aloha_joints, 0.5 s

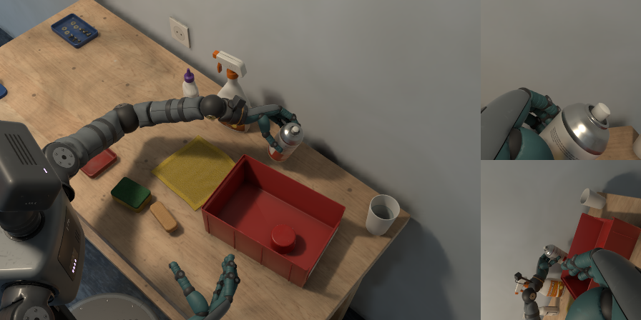R joints 41 27 11 114 -84 87 -87, 409 -100 303, -21 97 14, 88 25 -40, 96, tips 15 -12 123, 21 106 124, 4 106 125, -13 107 122, -28 104 102. L joints 47 56 -28 88 47 -47 81, 629 321 138, 61 -55 -57, -71 -70 -8, 59, tips 15 -5 124, 21 -78 125, 4 -79 125, -13 -79 122, -27 -73 109. Torso joints 654. Camera 463 -509 1227, 3 58 -82, 100 -5 0
[0.818, 0.973, -0.495, 1.531, 0.827, -0.818, 1.415, 0.61, 0.015, -0.005, 0.124, 0.021, -0.078, 0.125, 0.004, -0.079, 0.125, -0.013, -0.079, 0.122, -0.027, -0.073, 0.109, 0.714, 0.471, 0.199, 1.986, -1.459, 1.525, -1.523, 1.00, 0.015, -0.012, 0.123, 0.021, 0.106, 0.124, 0.004, 0.106, 0.125, -0.013, 0.107, 0.122, -0.028, 0.104, 0.102, 0.654]

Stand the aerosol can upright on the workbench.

[0.557, 0.877, -0.302, 1.586, 0.584, -0.569, 1.727, 0.46, 0.016, -0.047, 0.116, 0.021, -0.056, 0.120, 0.005, -0.066, 0.122, -0.012, -0.073, 0.121, -0.027, -0.073, 0.109, 0.713, 0.471, 0.199, 1.986, -1.459, 1.525, -1.523, 1.00, 0.015, -0.012, 0.123, 0.021, 0.106, 0.124, 0.004, 0.106, 0.125, -0.013, 0.107, 0.122, -0.028, 0.104, 0.102, 0.654]
